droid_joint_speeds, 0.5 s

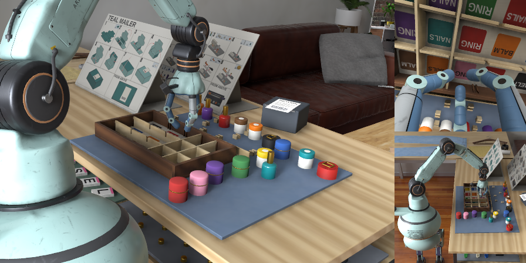R joints 72 34 98 13 46 -65, 132 -497 77, -1 1 -100, 96 -28 -1, 23, tips 0 -19 147, 17 10 146, -16 10 147. Torso joints 188. Base. Camera -789 271 518, 70 -62 -36, -64 -76 6

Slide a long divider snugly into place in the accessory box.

[-0.11, -0.03, 0.02, 0.01, -0.02, 1.20, 0.84, 0.000, 0.000, 0.000, 0.000, 0.000, 0.000, 0.000, 0.000, 0.000, 0.000, 0.000, 0.000, 0.000]
